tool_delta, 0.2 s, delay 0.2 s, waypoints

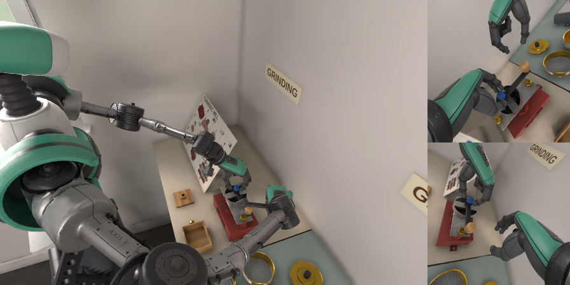R 169 686 494, 3 99 17, 19 -17 97, 38, tips 15 20 124, 23 73 126, 6 73 125, -10 40 66, -21 39 60. L 67 707 604, 3 100 0, -100 3 2, 24, tips 15 -28 124, 24 -66 125, 7 -67 125, -10 -41 61, -22 -40 55. Base. Camera 906, -1 64 77, 100 2 0

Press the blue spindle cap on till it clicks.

R500500500500500500499t500500500i501499499m500500500r500500500l500500500 L500499493496500500501t500501501i500499501m500500500r500500502l500501501 B500500499
